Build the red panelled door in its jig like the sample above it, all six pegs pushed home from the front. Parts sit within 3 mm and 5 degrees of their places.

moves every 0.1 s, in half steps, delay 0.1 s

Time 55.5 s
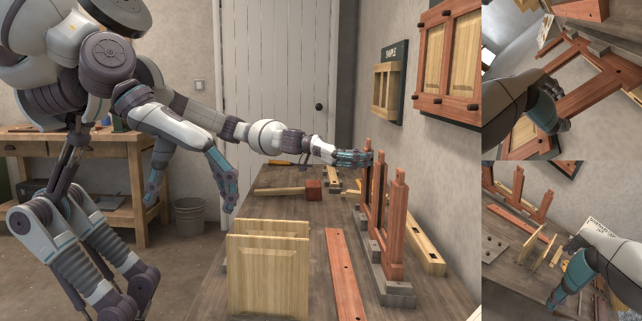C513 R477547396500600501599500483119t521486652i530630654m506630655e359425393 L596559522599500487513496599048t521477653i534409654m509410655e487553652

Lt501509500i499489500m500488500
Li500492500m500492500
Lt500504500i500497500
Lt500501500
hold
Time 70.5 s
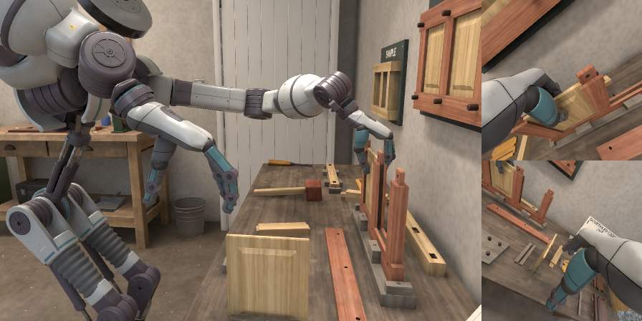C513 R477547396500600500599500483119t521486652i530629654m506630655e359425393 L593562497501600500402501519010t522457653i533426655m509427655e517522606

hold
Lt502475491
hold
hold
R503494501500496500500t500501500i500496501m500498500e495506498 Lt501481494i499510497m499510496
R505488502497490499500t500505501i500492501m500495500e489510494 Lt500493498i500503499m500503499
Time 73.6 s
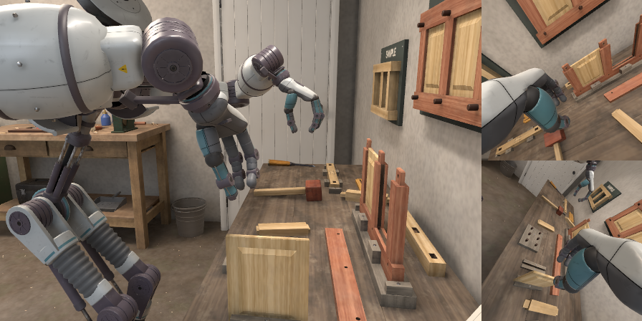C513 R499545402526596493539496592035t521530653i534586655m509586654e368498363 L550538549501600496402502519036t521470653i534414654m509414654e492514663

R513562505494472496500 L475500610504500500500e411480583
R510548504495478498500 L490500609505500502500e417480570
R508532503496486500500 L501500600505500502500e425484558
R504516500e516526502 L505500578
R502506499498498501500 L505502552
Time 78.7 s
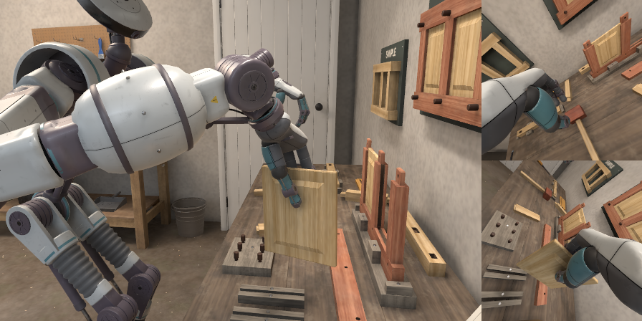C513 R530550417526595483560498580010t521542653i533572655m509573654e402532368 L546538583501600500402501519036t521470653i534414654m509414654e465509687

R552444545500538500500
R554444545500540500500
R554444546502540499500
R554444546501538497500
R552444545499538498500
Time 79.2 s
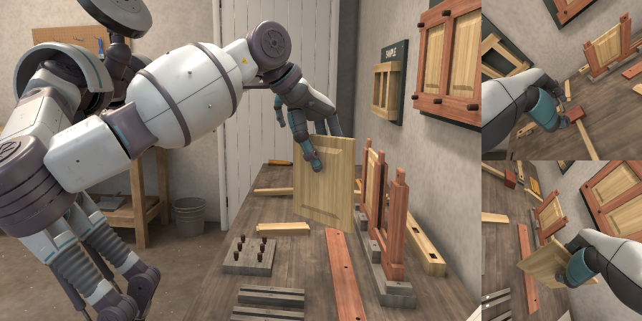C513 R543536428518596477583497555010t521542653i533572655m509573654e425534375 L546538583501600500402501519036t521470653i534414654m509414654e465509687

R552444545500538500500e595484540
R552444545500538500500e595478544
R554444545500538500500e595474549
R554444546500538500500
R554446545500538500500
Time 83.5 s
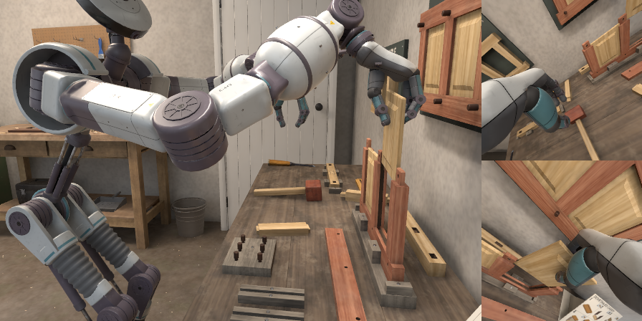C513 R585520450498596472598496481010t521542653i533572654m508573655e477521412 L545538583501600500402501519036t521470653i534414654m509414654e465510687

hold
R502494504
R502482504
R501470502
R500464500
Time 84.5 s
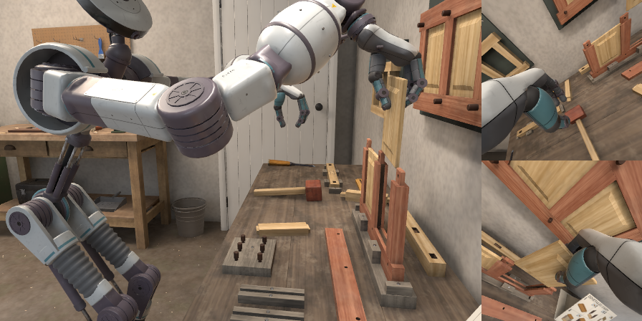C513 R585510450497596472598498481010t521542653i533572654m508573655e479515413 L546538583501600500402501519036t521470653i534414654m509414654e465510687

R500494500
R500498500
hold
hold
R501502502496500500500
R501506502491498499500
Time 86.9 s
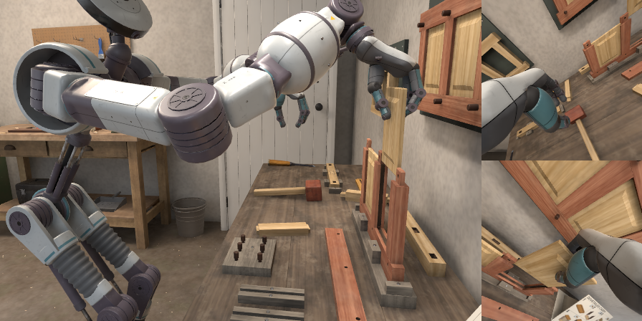C513 R586517451497594465598497482010t521542653i533572654m509573655e479518414 L546538583501600500402501519036t521470653i534414654m509414654e465509687

R499502498
R499508498t504524491i498484493
R499514498
R500516500
R500516500
R499514503
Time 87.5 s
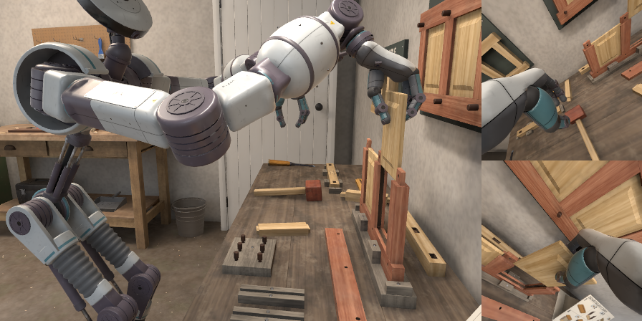C513 R586520451497594465598497482010t521541653i533571654m509573655e478519413 L546538583501600500402501519036t521470653i534414654m509414654e465509687

R498508501
hold
hold
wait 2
R501508502498502501500
R501518502
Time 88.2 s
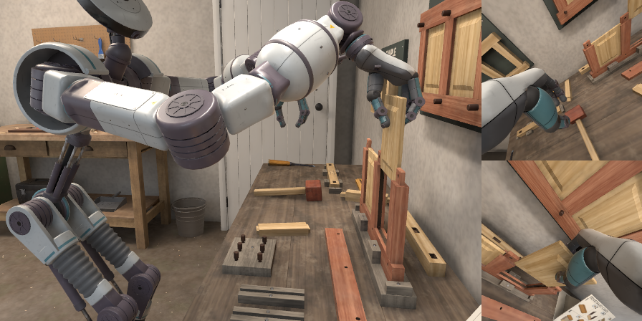C513 R585521451497594465598497482010t521541653i533571654m509573655e478520413 L546538583501600500402501519036t521470653i534414654m509414654e465509687

R501534502496502500500
R500546500e493518494
R500558500498502501500e491524495
R500562500e486530493
R498570501e487534495
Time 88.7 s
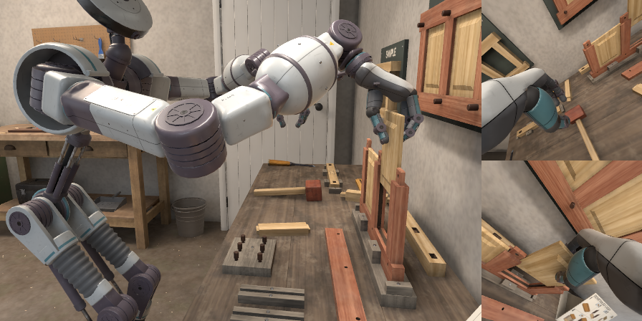C513 R586532451496593463598497480010t521541653i533571654m509573655e477524412 L546538583501600500402501519036t521470653i534414654m509414654e465510687

R498572501
R499570498
R499568498
R498568501
R498564501
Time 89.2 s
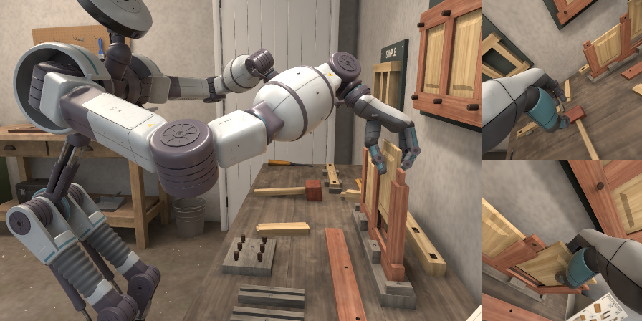C513 R586552451495593463598497480010t521541653i533571654m509573655e473536411 L546538583501600500402501519036t521470653i534414654m509414654e465509687

R498550501e490520496
R500538500
R498526501t505524492
R500522500
R501516502
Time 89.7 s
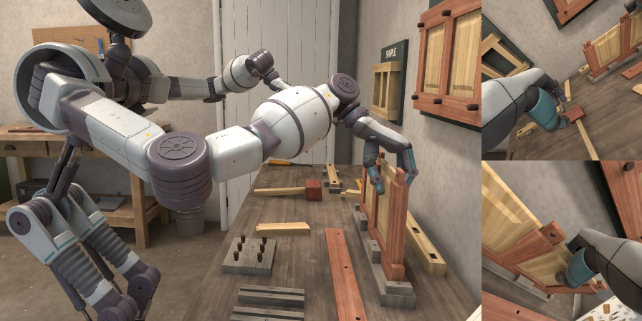C513 R585562451496593463598497480010t521541653i533571654m509573655e471540411 L546538583501600500402501519036t521470653i534414654m509414654e465509687

R501514502
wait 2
R499504498t504518495i498488496m500492497
Rt501506499i499496499m500497499
Rt500499500i500501500m500501500
hold
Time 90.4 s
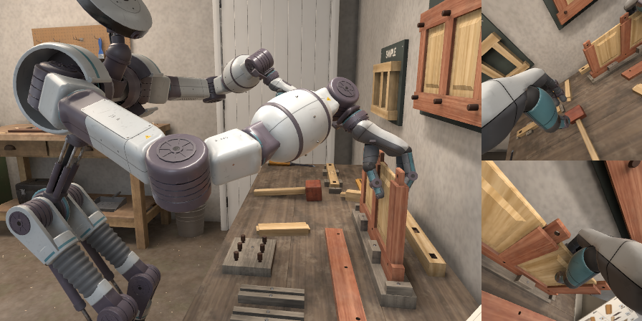C513 R586563451496593463598497480012t521540654i533572654m509573655e470541411 L546538583501600500402501519036t521470653i534414654m509414654e465510687

Ri500501500m500501500
R500502500t500500499i500501500m500501500
Rt500498500i500503500m500503500
Rt500494500i500508500m500508500
Rt501491500i500512500m500511500
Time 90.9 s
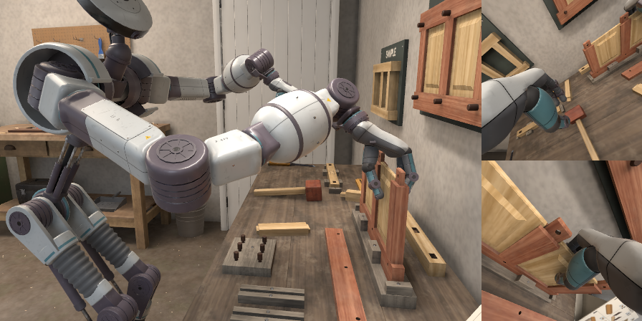C513 R586564451496593463598497480017t521538653i533575654m509576655e470541411 L546538583501600500402501519036t521470653i534414654m509414654e465510687

hold
hold
hold
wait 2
R500498500
hold
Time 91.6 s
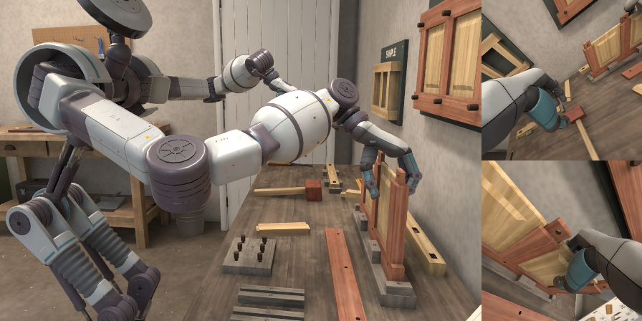C513 R586564451496593463598497480036t521530653i533586654m509586655e470541411 L546538583501600500402501519036t521470653i534414654m509414654e465510687

R501494502
R501482506
R501466513
R502446521
R503434527e523466514
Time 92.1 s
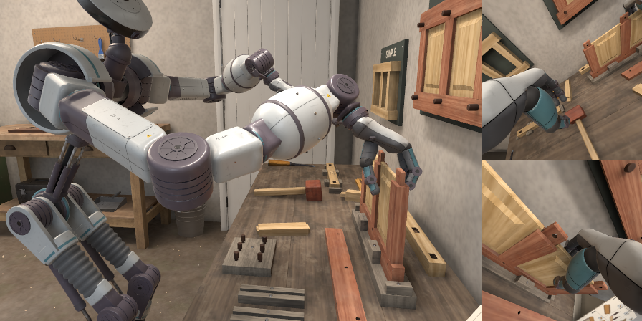C513 R586560452496593463598497480036t521530653i533586654m509586655e471539412 L546538583501600500402501519036t521470653i534414654m509414654e465510687

R502430530e523462514
R495438528t500498500i500502500m500502499
R472458521504500498500t500495500i500505500m500505499
R447482514506500499500t500492500i500509500m500509500
R419510504509498501500t500489500i500511500m500511500
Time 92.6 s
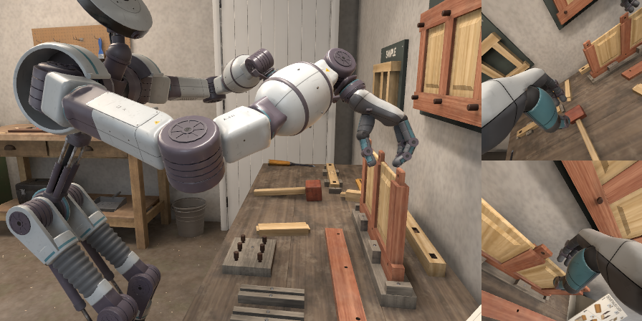C513 R582545459497593465598496480042t521527653i533589654m509589654e474534413 L546538583501600500402501519036t521470653i534414654m509414654e465509687

R400526499509498501500t500489500i500511500m500511500e442536446
R387542496512500502500m500507500e431540440
R384556493510500504500i500496500
R382566489512500508500
R381572485514498512500i498459508
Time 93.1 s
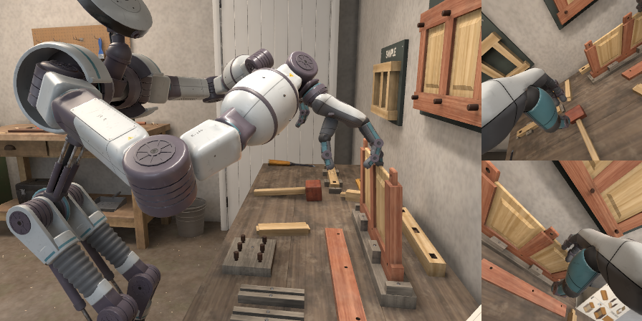C513 R562548461502596472598493482084t521515653i535639648m509601654e462541402 L546538584501600500402501519036t521470653i534414654m509414654e465509687

R379582482517498515500i497434513
R401578472519498509500i499478501e400534443
R428584470522498506500i500499499e394526445
R452592464524498505500i500508500e392522450
R484594457523498503500e406520464
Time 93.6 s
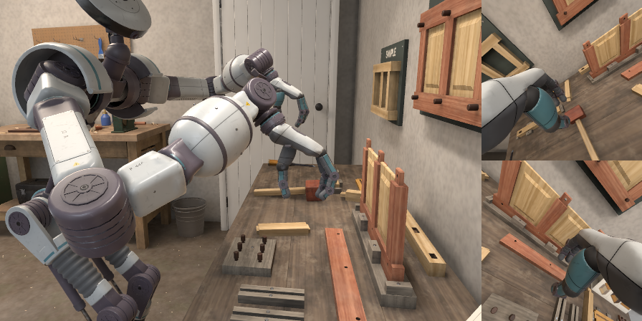C513 R536567456501599486598497483063t521515653i533595654m509601654e436552387 L545538583501600500402501519036t521470653i534414654m509414654e465510687

R512590451518498501500e432518477
R546582450513498499500e470518495
R572570454e502518510
R585560460
R587552463
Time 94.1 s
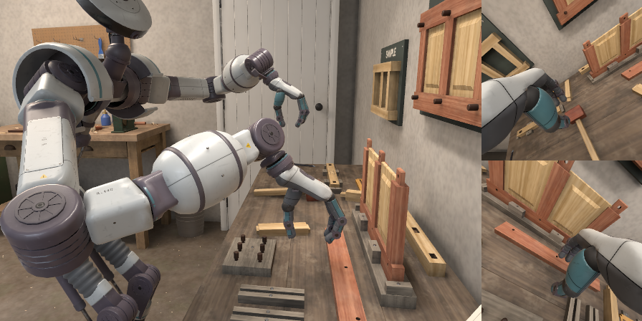C513 R542588445499600500599501485066t521515653i533600654m509601654e423556383 L545538583501600500402501519036t521470653i534414654m509414654e465510687

R569540468
R547528478
R524512490499500498500
hold
hold
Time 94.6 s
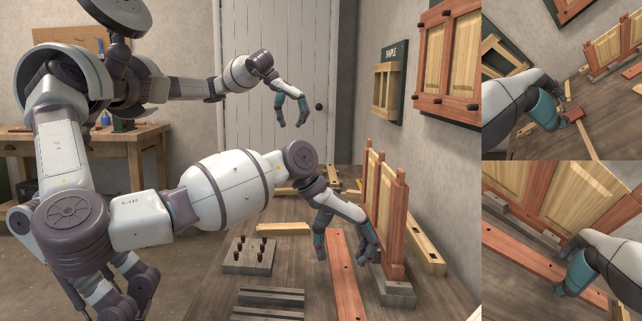C513 R557597439499600500599501485066t521515653i533600654m509601654e430560389 L546538583501600500402501519036t521470653i534414654m509414654e465509687

hold
R497516499
R496534500
R496548500
R498550501t500503500i500498500m500498500
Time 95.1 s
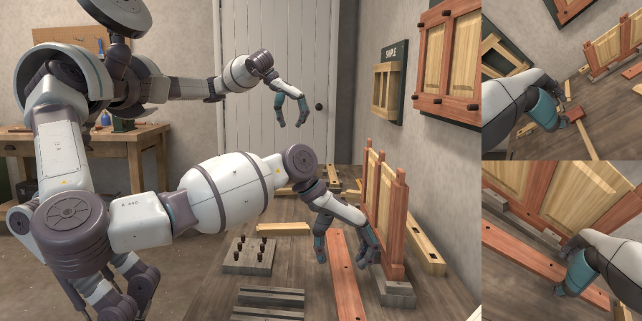C513 R556600439500600500599500485066t521515653i533600654m509601654e429561389 L546538583501600500402501519036t521470653i534414654m509414654e465509687

R500538500t500506500i500495500m500495500
R500524500
Rt500505500i500495500m500495500
Rt500504500i500501500m500495500
Rm500495500
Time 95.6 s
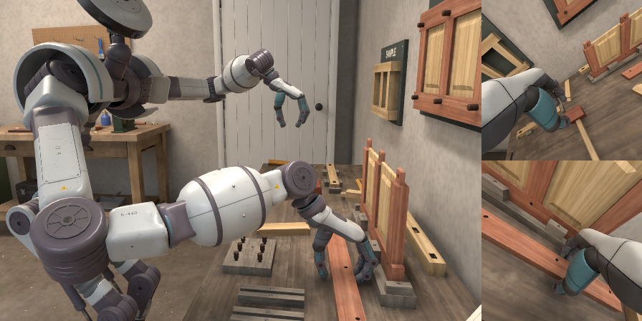C513 R556608439500600500599500485056t522520653i533596654m509597654e427564390 L546538583501600500402501519036t521470653i534414654m509414654e465509687

Rt500503500m501500500
Rt500503500m500501500
Rt500504500
Rt500504500
hold
Rt500505499i500497500m500497499
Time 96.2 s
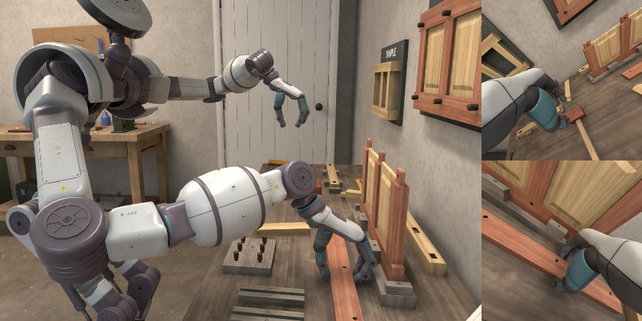C513 R556608439500600500599500485050t522526653i534598654m509595655e427564390 L546538583501600500402501519036t521470653i534414654m509414654e465509687

R500498500t501514497i499492500m500492498
R500488500t502523494i499487499m500487497e502490495
R500474500t502525493i499488498m499486496e506484493
R502452499t502526493i499487498m499485496
R500436500m499485496
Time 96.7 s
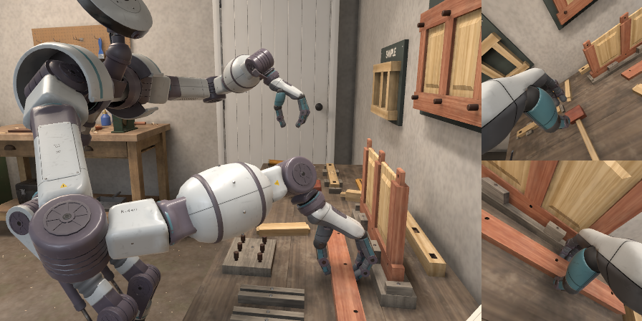C513 R556605439500600500599500485043t522529652i533594654m509593654e428562389 L546538583501600500402501519036t521470653i534414654m509414654e465509687

R502434499
R500446500
R500470500
hold
hold
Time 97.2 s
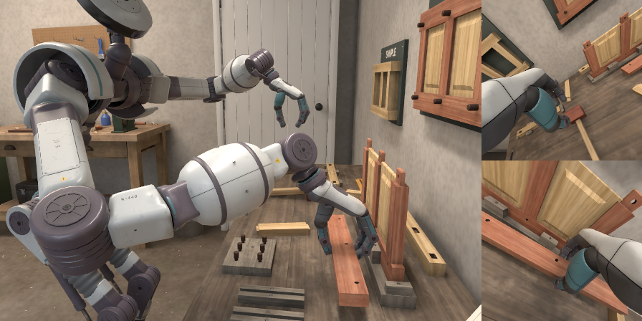C513 R556593439500600500599500485043t522529653i533593654m509592654e430558388 L546538583501600500402501519036t521470653i534414654m509414654e465509687

hold
R492488508501500502500 L499492487498500496500t500502500i500498500m500498500
R481474517502500504500 L497484473493502490500t500505500i500495500m500495500
R467454529503500507500 L495472448490504481500
R455440538504500509500e510478493 L494462431487506475500
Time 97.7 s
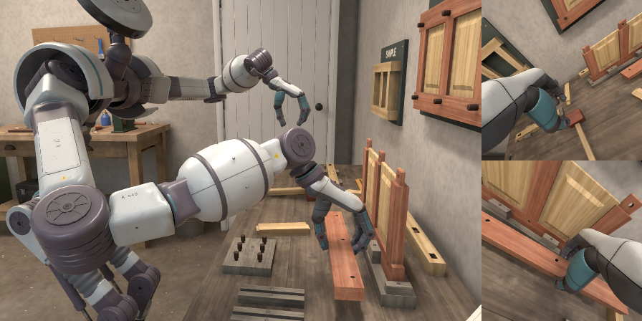C513 R554590441498600500599502485043t522529653i533593654m509592654e430558388 L546536579506600497402506520042t521473653i534411654m509411654e466510687

R453426548505500511500e520474496 L493456416485508469500
R456420551505502513500e531474502 L494458414482508468500
R466414553505500517500 L495470411481508467500e528516479
R480408554505500517500 L497478410481508467500e534522473
R494404553505500517500 L495488411481508467500e534532468
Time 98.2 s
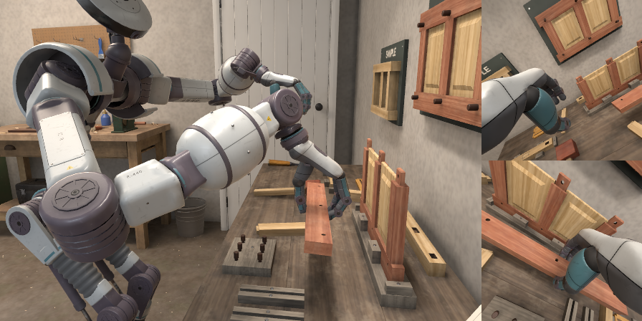C513 R543569454486599505598514485043t522529653i533593654m509592654e439551389 L546526555534592481410538523046t521475653i534409654m509409654e474513680

R505406552505500517500t501526493m500487497 L495494411481508467500e536546463
R521402550505500517500 L495498411481508467500e537552460
R531406548505500517500e584428534 L497504410481508467500e539562453
R544408542506500515500e576392520 L497506410481508467500e536570448
R554410536505500513500e568374517 L497506410481508467500e534576442
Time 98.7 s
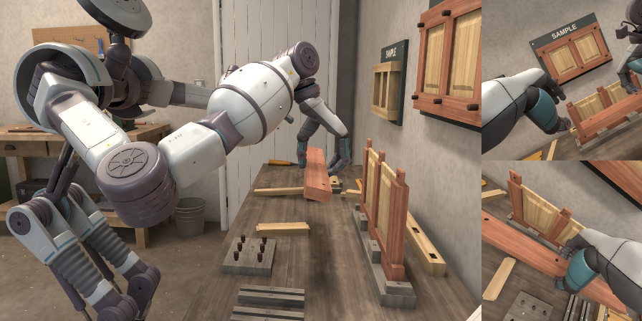C513 R547545467472596509595529485043t522529653i533593654m509592654e459535397 L546524532556575465427565521046t521475653i534409654m509409654e484527669

R561422531505502513500e564386527 L495508411481508467500e530582437
R561430526505502511500e556404535 L497508412481508467500e526586433
R552446519503500507500e543438534 L499508411481508465500e522586430
R534462514504500505500 L501508410481508465500e518586425
R516482506 L499506411481506467500e514582425
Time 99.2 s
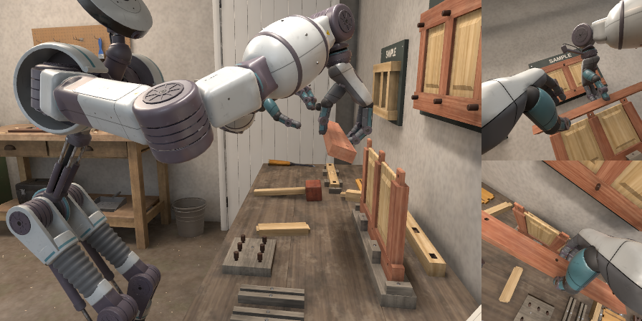C513 R559531473463592511591538486043t522529653i533593654m509592654e471515403 L545525511570552452447584514046t521475653i534409654m509409654e490543655

L501504419483506470500e508574427
R499498498499500498500 L499504437488506477500e503556445
L500506459493504483500e501538462
L500502480
hold
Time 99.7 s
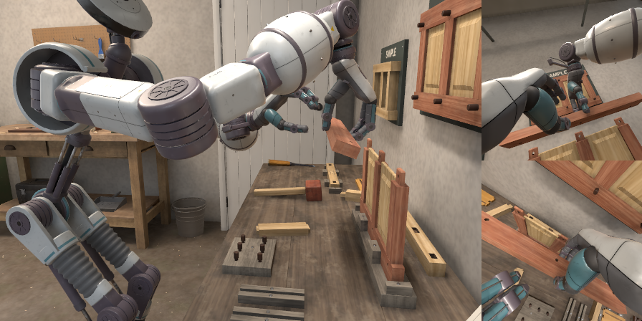C513 R561529473463592512591538486043t522529653i533593654m509592654e473514405 L545525494577532444466594507046t521475653i534409654m509409654e492558640

hold
hold
hold
hold
L511508495
L521516489
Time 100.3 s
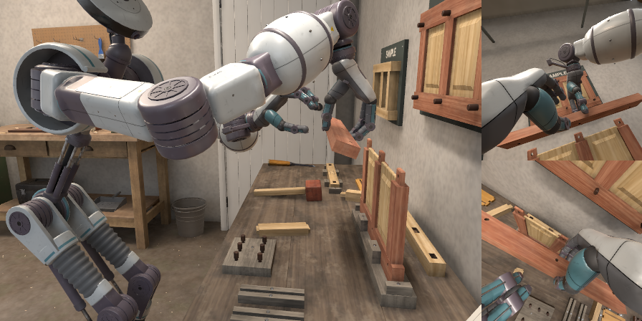C513 R561529473463592512591538486043t522529653i533593654m509592654e473514405 L545525494577532444466594507046t521475653i534409654m509409654e492559639

L531522480502502499500
L536524476e507502482
L538524473e510502478
L540520472502500499500
L537516474
